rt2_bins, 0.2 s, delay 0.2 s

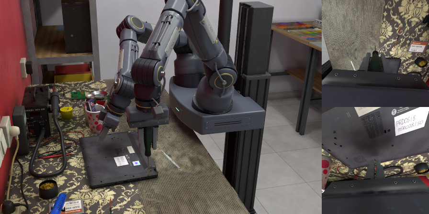R 511 206 66, 45 -6 -89, 16 99 2, 4. L 396 507 195, 0 0 -100, 100 1 0, 26. Base. Camera 588 1452 747, -22 -89 -41, -97 23 1

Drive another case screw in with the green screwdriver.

0 125 129 125 119 79 134 241 128 128 128 128 128 128 255 128 128 128
